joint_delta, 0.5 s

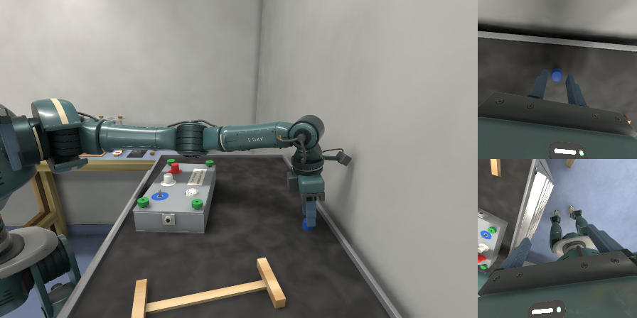R joints 126 7 -80 97 -52 98 -84, 284 52 1300, 0 0 -100, 0 -100 0, 110. L joints 83 53 -58 42 -118 97 -154, 549 584 1119, 10 12 -99, 67 -75 -2, 36. Torso joints 494. Base. Camera 778 105 1457, -65 66 -37, 70 71 3

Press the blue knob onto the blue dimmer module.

L473507502511511479507500 B500500500
